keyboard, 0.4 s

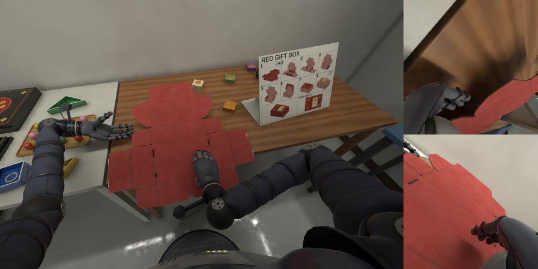R -12 550 264, -11 89 45, -21 -46 86, 96, tips 15 -12 123, 21 106 124, 4 106 126, -13 107 122, -28 104 102. L -329 467 439, 95 -28 16, -23 -93 -27, 96, tips 15 12 123, 21 -106 124, 4 -106 126, -13 -107 122, -28 -104 102. Base. Head -9 52. Camera 1346, 0 78 62, 100 0 0

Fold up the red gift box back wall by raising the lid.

R> f1 L> d53 f2 w14
